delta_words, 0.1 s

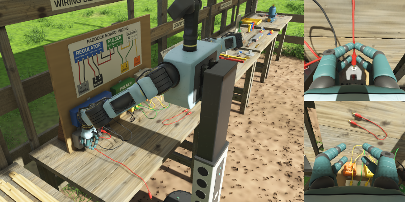R 187 755 1603, -6 100 2, -41 -1 -91, 36, tips 19 -26 131, 19 26 131, -19 26 131, -19 -26 131. L -359 930 1135, -2 100 1, -55 -1 -84, 0, tips 19 7 129, 19 -7 129, -19 -12 130, -19 11 130. Base. Camera 992, -1 49 87, 100 2 0

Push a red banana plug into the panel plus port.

R right 0 tipaway 0 close 1t500500500i500500500m500500500r500500500 L left 5 away 3t500488494i500522487m500526486r500473485 B500500500
